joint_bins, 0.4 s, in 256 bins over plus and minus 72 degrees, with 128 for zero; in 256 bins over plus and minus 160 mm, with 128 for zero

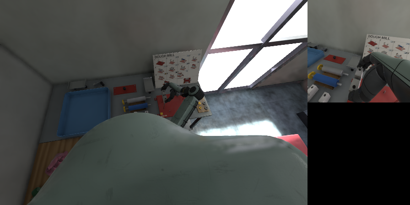R joints 55 10 97 46 -95 -24, 480 -254 992, 9 52 -85, 98 -18 -1, 82, tips 19 6 149, 31 107 150, 8 107 150, -14 52 67. Torso joints 791. Base. Camera 89 -22 1751, 43 -15 -89, -34 -94 0

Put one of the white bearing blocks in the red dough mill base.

128 127 121 128 134 122 148 129 127 129 128 129 129 128 129 129 128 128 128 128 128 128 128
